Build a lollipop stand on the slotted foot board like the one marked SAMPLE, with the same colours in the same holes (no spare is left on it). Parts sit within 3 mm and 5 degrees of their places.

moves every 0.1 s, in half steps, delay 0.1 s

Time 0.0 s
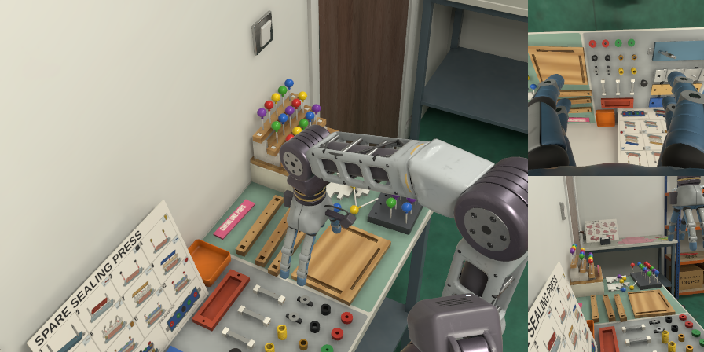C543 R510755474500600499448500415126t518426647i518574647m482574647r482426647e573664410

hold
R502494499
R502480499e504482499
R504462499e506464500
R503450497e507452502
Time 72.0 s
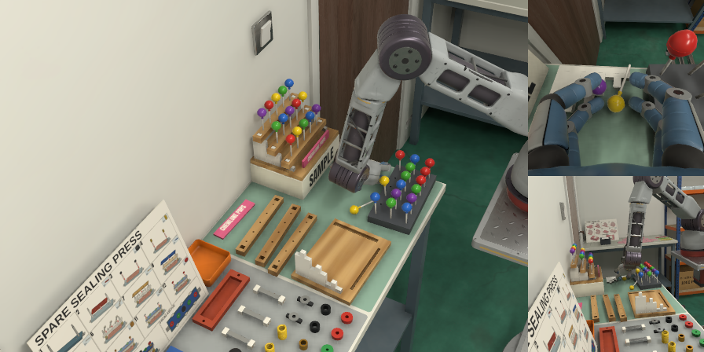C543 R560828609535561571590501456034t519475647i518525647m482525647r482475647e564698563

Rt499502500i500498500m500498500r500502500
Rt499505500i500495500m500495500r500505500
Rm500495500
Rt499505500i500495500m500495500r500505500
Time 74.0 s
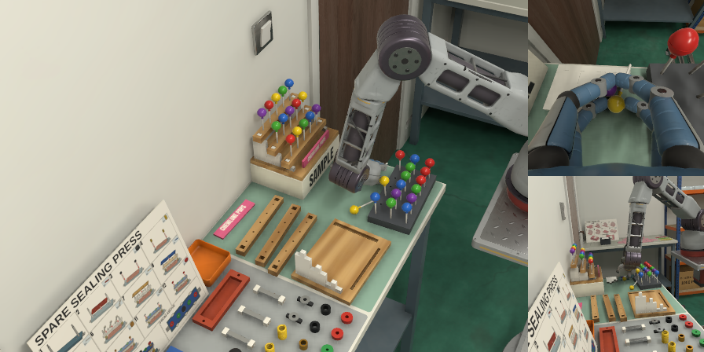C543 R560828609535561571590500456000t519494645i518506645m482518646r482481646e564699563

Rt500501499m500496499
Ri500498499
hold
Rt500502500i500497499
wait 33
R500474500
R500450500501502502500
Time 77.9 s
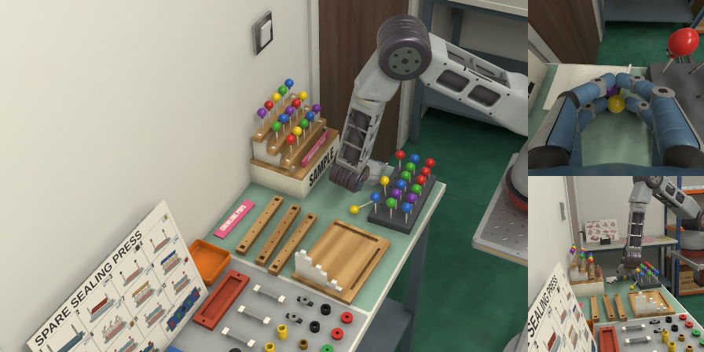C543 R560828609535561571590500456000t519493646i518507645m482519646r482481646e565697563

R502446499504512511500
R502462499510526522500
R502474499515540533500
R499480498517548538500
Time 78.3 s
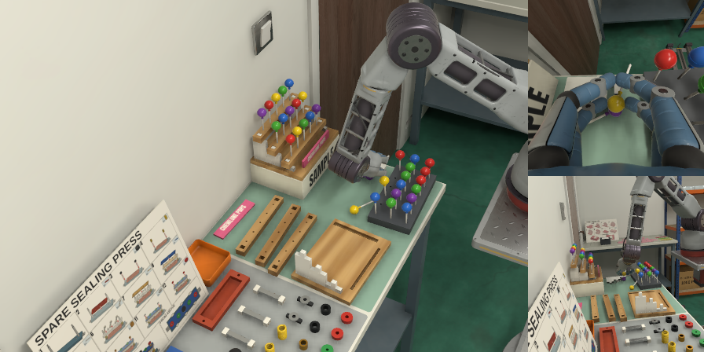C543 R560818609536562569583511446000t519493646i518507645m482519646r482481646e570690563

R500486500520552540500
R502486499520552540500
R502486499520552540500
R501486497521552537500
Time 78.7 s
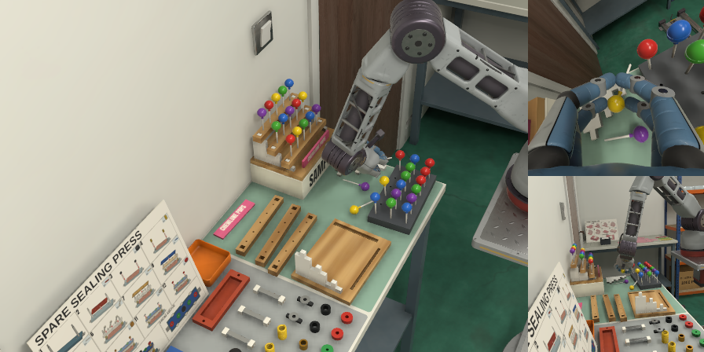C543 R560816608543564564553540425000t519493646i518507646m482519646r482481646e572688565

R501488497521552537500
R503488497522552535500
R506486498522554535500
R505490496522554533500
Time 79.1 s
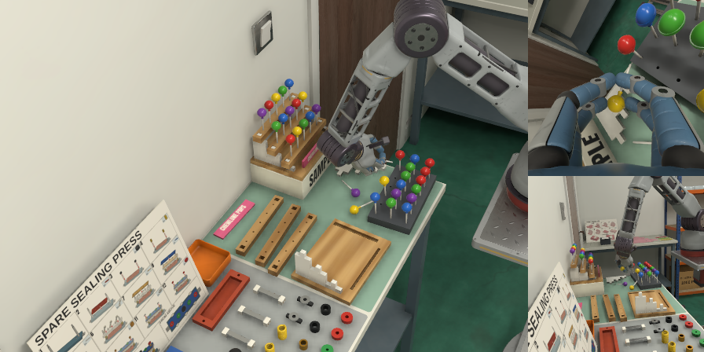C543 R561813608548566557512560421000t519493646i518507646m482519646r482481646e573687567

R507490496524554532500
R506492494523556530500
R508492493525556529500
R508492493524556528500
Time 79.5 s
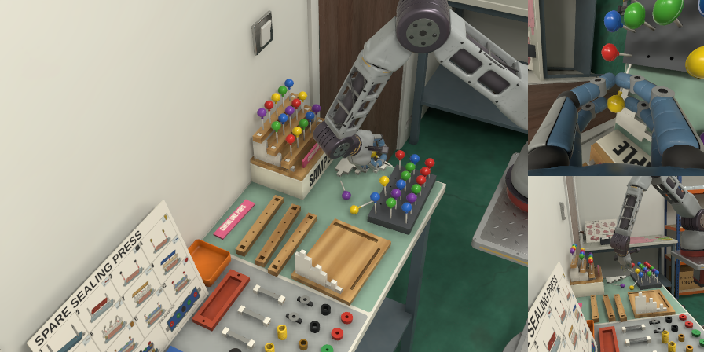C543 R562811606554569549469570436000t519493646i518507645m482519646r482481646e575685569

R510494492526558525500
R511494494526558525500
R512496492527558523500
R510494492527558523500
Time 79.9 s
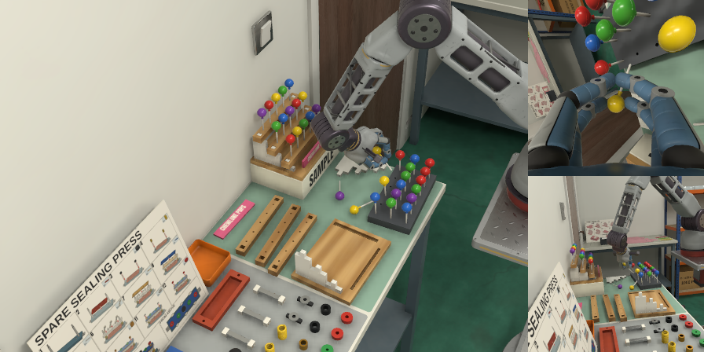C543 R564810605559571539436570468000t519493646i518507645m482519646r482481646e576684571

R510496492526560521500
R510494492527560518500
R510496492527560516500
R510494492528560514500
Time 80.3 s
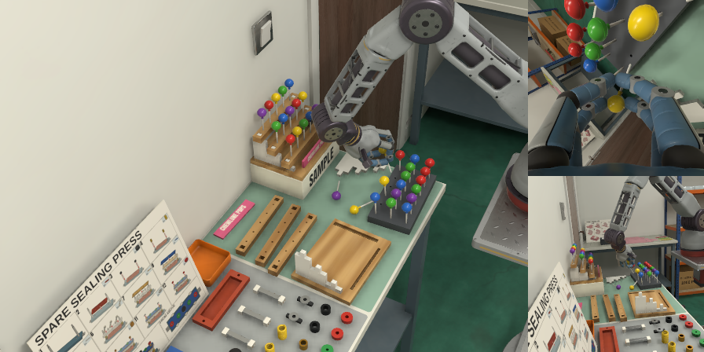C543 R567809602563573526423561516000t519493646i518507646m482519646r482481646e577684574

R513494494527560512500
R510496492527560512500
R510496492527560510500
R510496492528560507500
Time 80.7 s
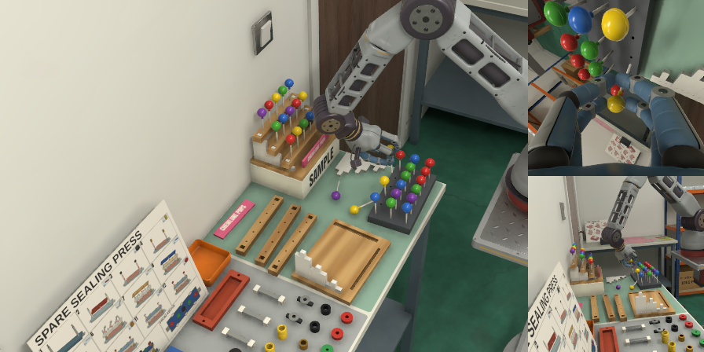C543 R569808600565574515431550553000t519493646i518507645m482519646r482481646e579683577

R508498493527558504500
R507500496522552503500
R506512498515534501500
R505520496507516502500
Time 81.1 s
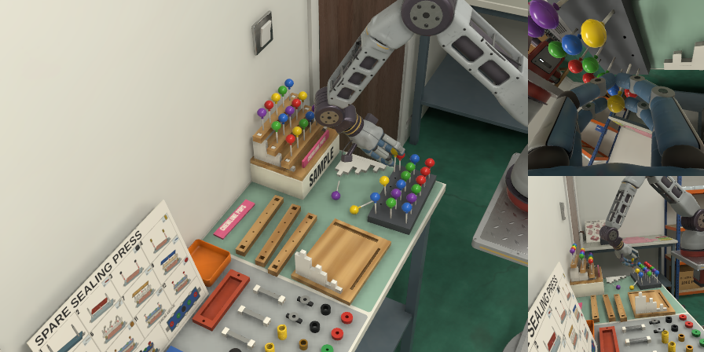C543 R570808599567575502456536582000t519493646i518507645m482519646r482481646e580683581

R503518497503506501500
hold
R500502500
hold
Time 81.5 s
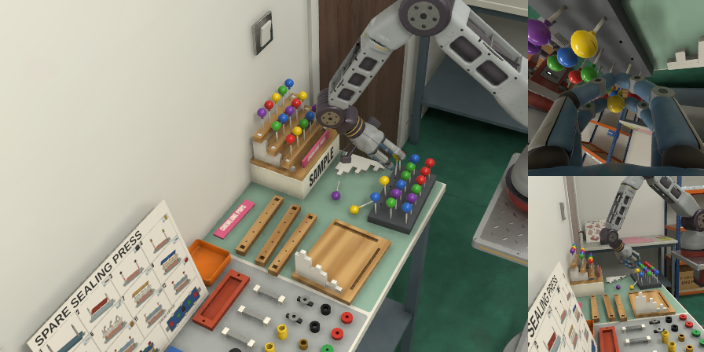C543 R571810598566575501460534585000t519493646i518507645m482519646r482481646e579684581

hold
hold
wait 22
R493502498
R485506494
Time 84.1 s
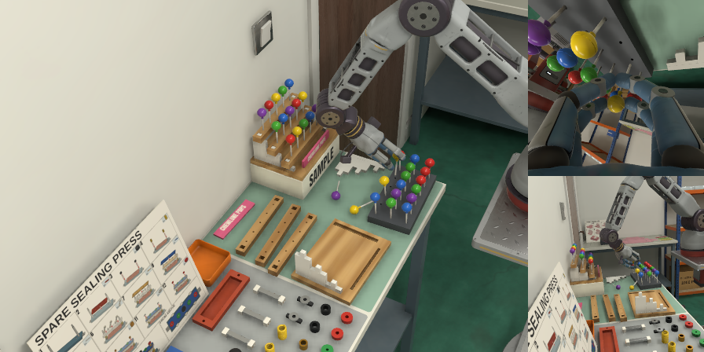C543 R571811598566575501460534585000t519493646i518507645m482519646r482481646e579685581

R488508496
R500506500
hold
R503502501
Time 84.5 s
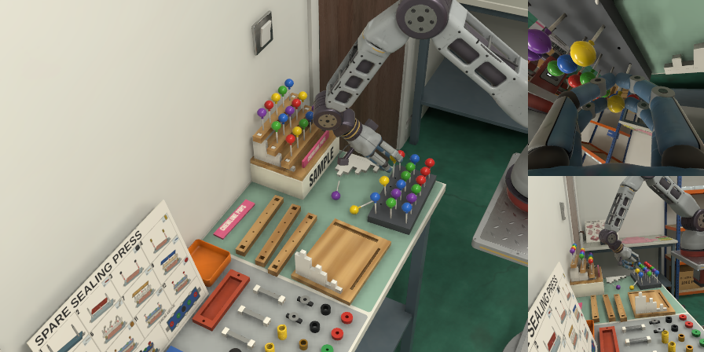C543 R569812598566575501460534585000t519493646i518507646m482519646r482481646e578686581

hold
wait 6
R502502499
R504504501
R507504502
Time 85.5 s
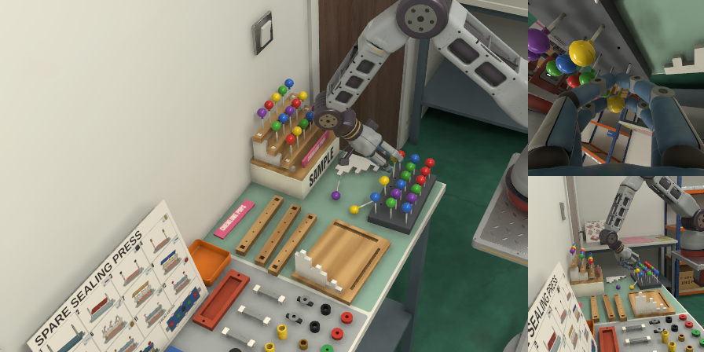C543 R570812598566575501460534585000t519493646i518507645m482519646r482481646e577686581

R507504502
R507504502
R507506502
hold
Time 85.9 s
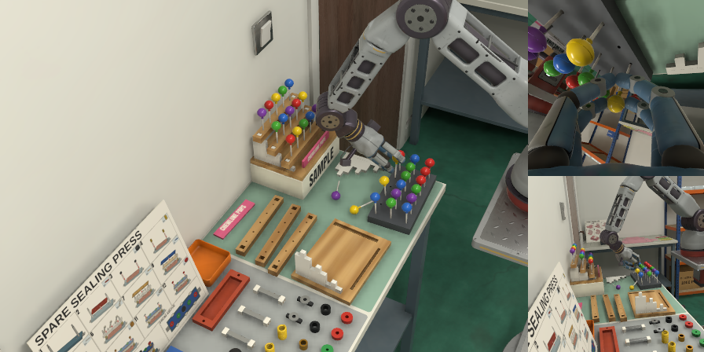C543 R571813598566575501460534585000t519493646i518507645m482519646r482481646e578686582

R501506502
R500506500
R500510500
R499510498
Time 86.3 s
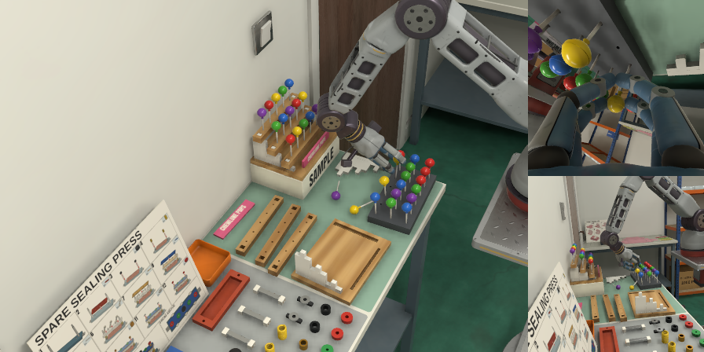C543 R572814599566575501460535585000t519493646i518507646m482519646r482481646e577687582

R496512499
R497508499
R498506501
R500506500500498500500
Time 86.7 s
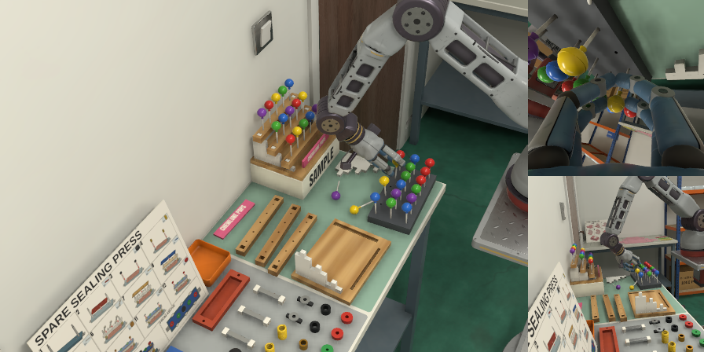C543 R571816598566575501460534585000t519493646i518507645m482519646r482481646e576688582

R500506500
R502504499
R500504500
R500506500
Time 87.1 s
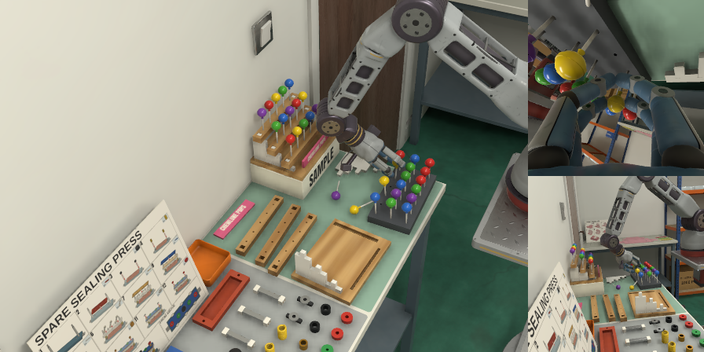C543 R571817598566575502459535584000t519493646i518507645m482519646r482481646e575689582

R500506500
R500500500
hold
hold
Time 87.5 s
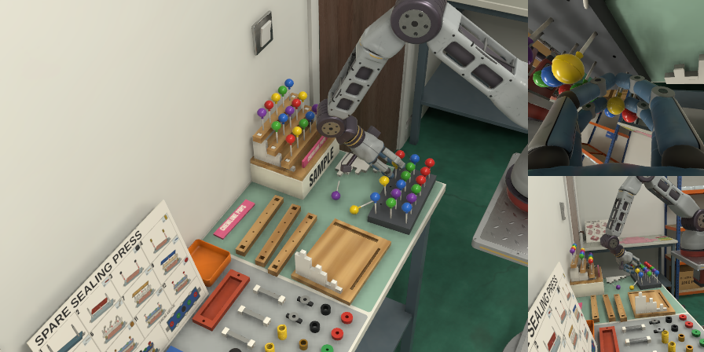C543 R571818598566575502459534584000t519493646i518507645m482518646r482481646e575689582

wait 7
Rt500501499r500504499
Rt500496500i500503500m500499499r500502499
Rt500488501i500511501m500503500r500498500
Rt500485501i500516501m500505500r500496500
Rt500488501i500514501
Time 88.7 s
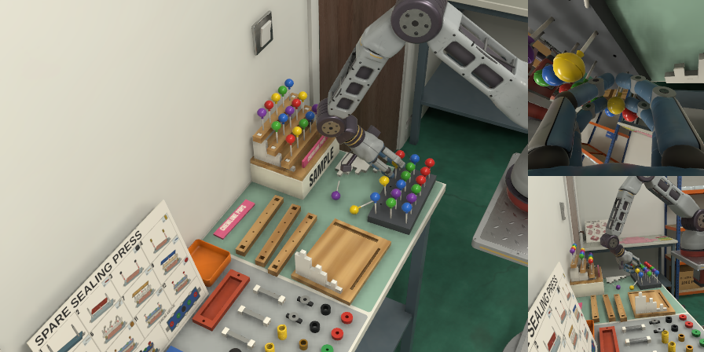C543 R571818598566575502459534584010t519486646i518512646m482520646r482480646e575689582

hold
hold
Rt500499500
hold
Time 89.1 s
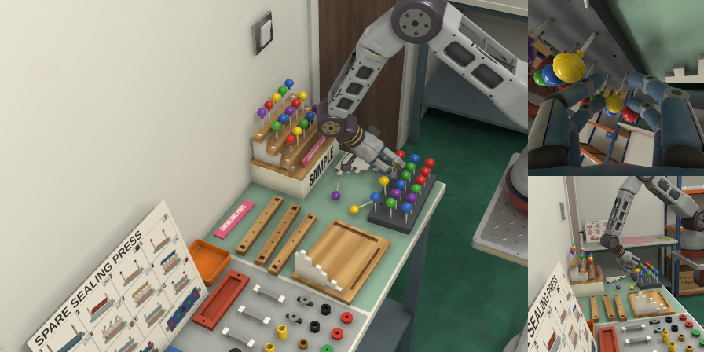C543 R571818598566575502459534584030t519477647i518523647m482523646r482477646e575689582

hold
hold
R499478503498500501500t500498500i500502500m500502501r500498500
R496458506495494504500t500495500i500505500m500505501r500494500
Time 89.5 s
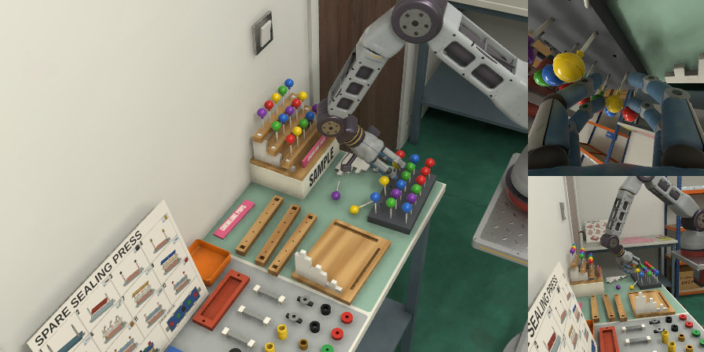C543 R571818598566575502459535584031t519477647i518523647m482523646r482477646e576688582

R489454512481482513500t500491500i500509500m500509500r500491500
R482468517469468521500t500490500i500511500m500511500r500489500
R475482526463458528500t500489500i500512500m500512500r500489500
R472490529463452528500t500489500i500512500m500512500r500488500
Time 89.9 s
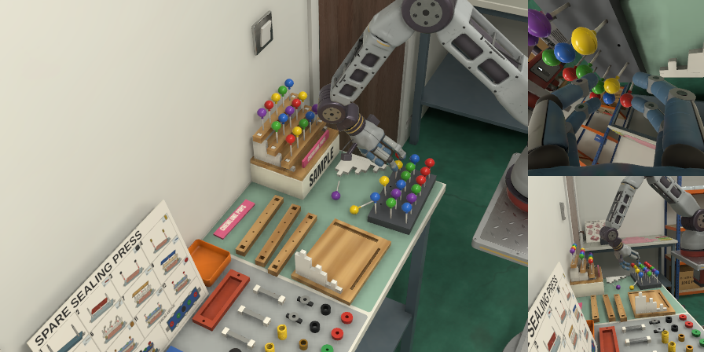C543 R568810601558581499443541571050t519467647i518533647m482533647r482467646e583680583

R471496531465450527500t500489500i500512500m500512500r500488500
R470498529467448528500t500489500i500512500m500512500r500488500
R471500531471446527500t500489500i500511500m500511500r500489500
R471500531476446527500
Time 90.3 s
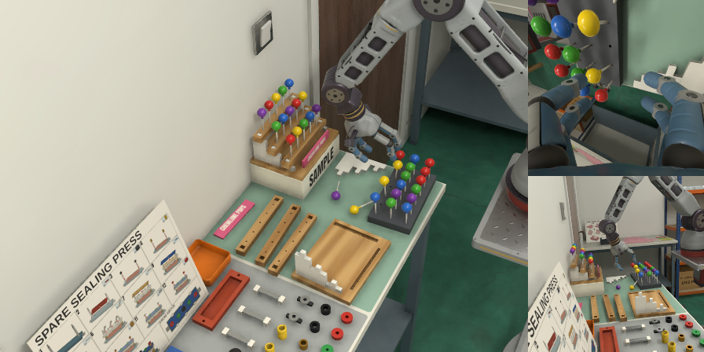C543 R562809607542591496416540536078t519453647i518547647m482547647r482453647e588677586

R468500530479444526500
R468500530481442525500
R468502530485440524500
R470500529488440525500
